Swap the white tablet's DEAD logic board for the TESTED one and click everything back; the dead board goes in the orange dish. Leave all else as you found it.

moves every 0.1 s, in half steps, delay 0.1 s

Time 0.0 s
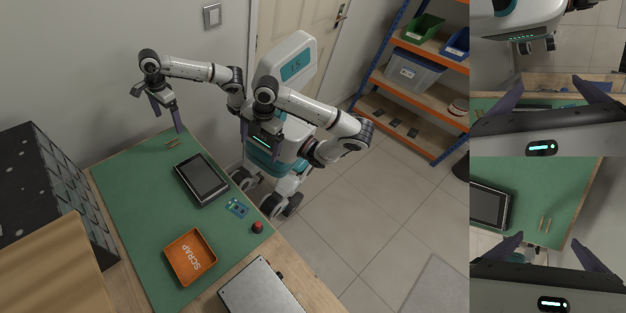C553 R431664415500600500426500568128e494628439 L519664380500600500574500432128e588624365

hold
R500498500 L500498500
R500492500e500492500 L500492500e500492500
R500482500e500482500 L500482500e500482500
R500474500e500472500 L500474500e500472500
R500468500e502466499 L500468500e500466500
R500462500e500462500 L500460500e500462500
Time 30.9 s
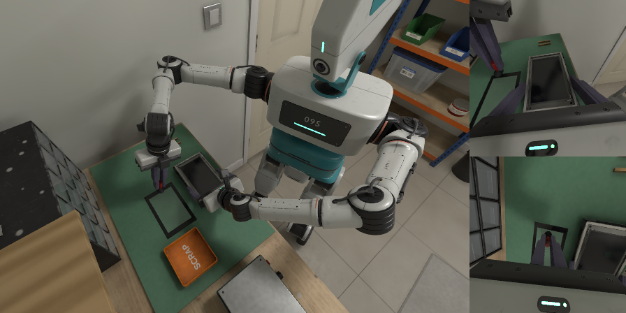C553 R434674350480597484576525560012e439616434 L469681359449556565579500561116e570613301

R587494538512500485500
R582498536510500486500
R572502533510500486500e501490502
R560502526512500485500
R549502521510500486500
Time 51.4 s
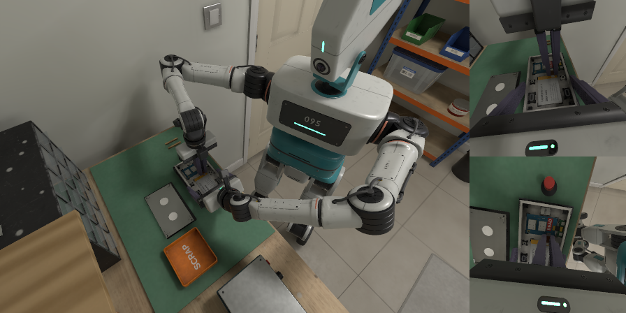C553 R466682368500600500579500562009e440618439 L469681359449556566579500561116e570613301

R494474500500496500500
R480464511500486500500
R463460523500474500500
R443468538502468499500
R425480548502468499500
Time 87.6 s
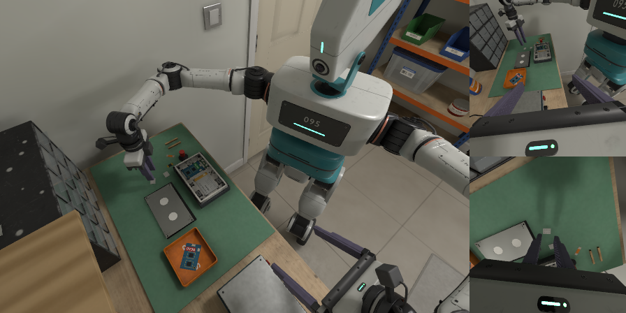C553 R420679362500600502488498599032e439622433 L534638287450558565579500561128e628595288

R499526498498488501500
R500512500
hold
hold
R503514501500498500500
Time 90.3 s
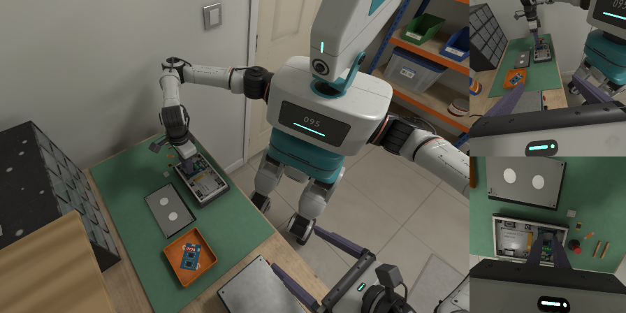C553 R453679369500600501437499578023e441622442 L534638287450558565579500561128e628595288

hold
hold
R504512499500502500500
R508524497500504500500
R506522498
R502514499e499496503
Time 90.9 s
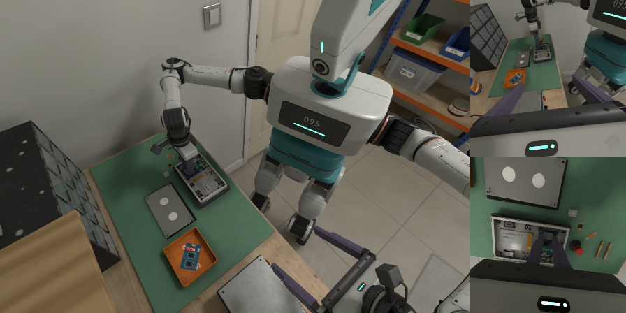C553 R454682369499600501438499579023e440623442 L534638287450558565579500561128e628595288

R500512500
hold
hold
hold
R500506500
R500502500501500497510
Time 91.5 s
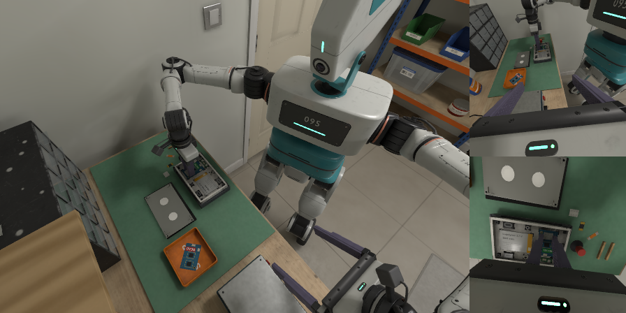C553 R454682369499600500438499579023e441622442 L534638287450557565579500561128e628595288

hold
R500502500500500500500
hold
R500498500
R498482501
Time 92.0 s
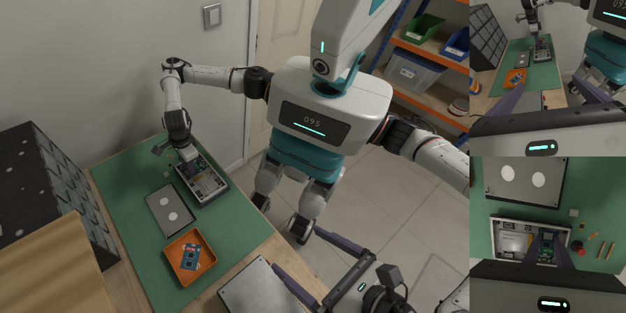C553 R454682369499600501438499579033e440622442 L534638287450557565579500561128e628595288

R490462501
R458460501
R424470500
R407492500
R410514501
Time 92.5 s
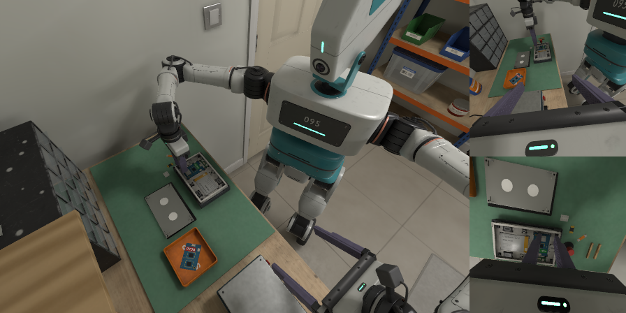C553 R445675369500600501438499579033e441621442 L534638287450558565579500561128e628595288

R433536501
R460548499
R481544500
R494530500
R500516500
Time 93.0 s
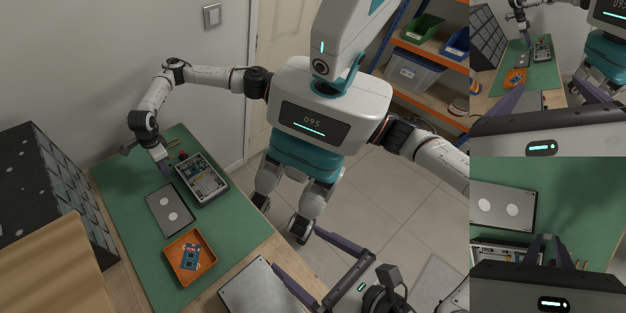C553 R430683369500600501438499579033e441623442 L534638287450558565579500561128e628595288

hold
hold
hold
R501512502
R503524501500500500467
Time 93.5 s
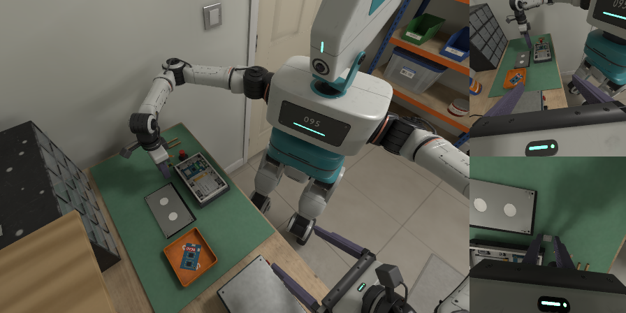C553 R430685369500600501438499579033e441623443 L534638287450558565579500561128e628595288

R503518501
hold
hold
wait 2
R500498500
R502484499
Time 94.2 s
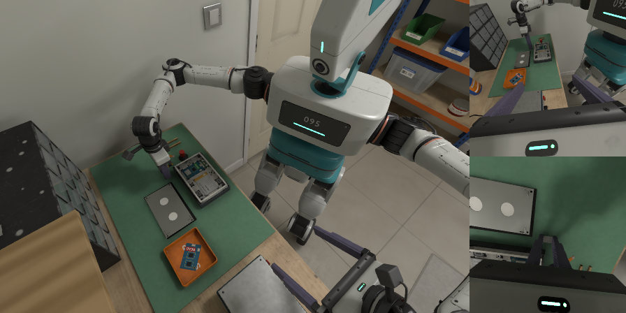C553 R430688369500600501438499579023e441624443 L534638287450558565579500561128e628595288

R504464501
R515446501
R530436502
R558446504
R580466507
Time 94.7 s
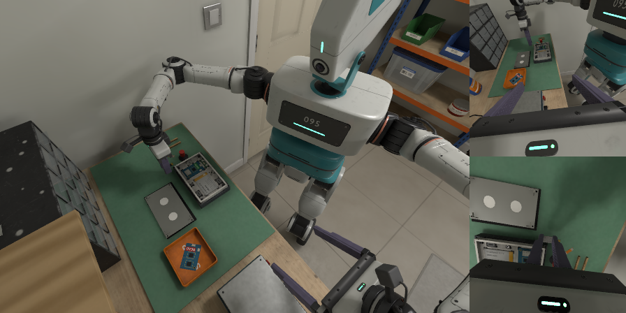C553 R434677370499600500438499579023e441622443 L534638287450558565579500561128e628595288

R585488507e501490504 Le500500500
R578504507
R563516504
R546524504
R526526502
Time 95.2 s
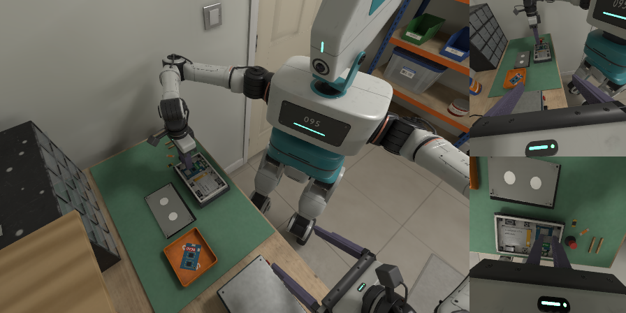C553 R454675371499600501438499579023e441620444 L534638287450557565579500561128e628595288

R509522501
R502512499
R500504500
hold
hold
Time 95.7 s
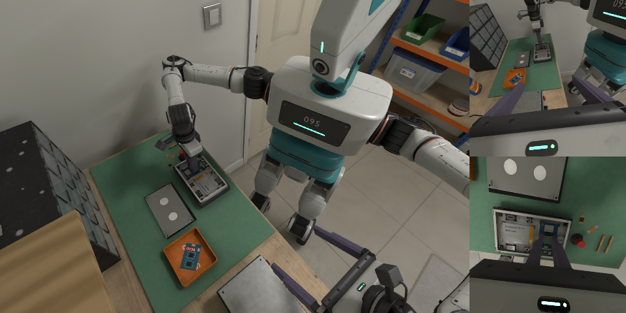C553 R458679372500600501438499579023e441621444 L534638287450558565579500561128e628595288

hold
R499512498
R499522498
R500522500
R501514502
R500512500
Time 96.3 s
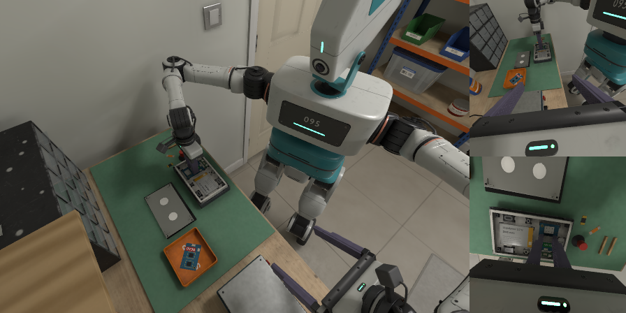C553 R458682372500600501438499579023e441622444 L534638287450558565579500561128e628595288

hold
hold
hold
R500504500
R500502500500500500510
R500500500
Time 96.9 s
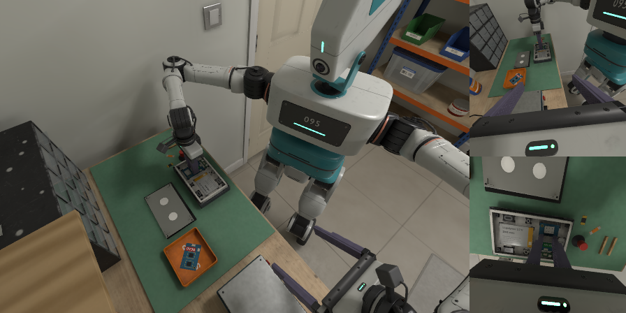C553 R458682372500600501438499579023e441622444 L534638287450557565579500561128e628595288

hold
hold
R500498500500500500488
R498482501
R492466501
R468464511
